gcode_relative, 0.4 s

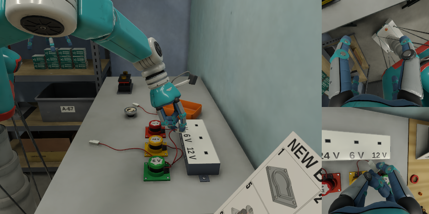R 511 -474 109, 25 -38 -89, -93 -36 -11, 0, tips 0 24 80, 12 0 126, 0 -4 97, -12 0 125. L 277 87 254, 0 0 -100, 0 -100 0, 126, tips 0 73 123, 73 0 123, 0 -73 123, -73 0 123. Base. Camera 194 -931 441, 45 78 -44, 87 -49 1

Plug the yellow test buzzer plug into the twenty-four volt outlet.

T1 G91 G1 X27.4 Y18.8 Z0.2 A-10.3 B8.0 C31.1 S0.1
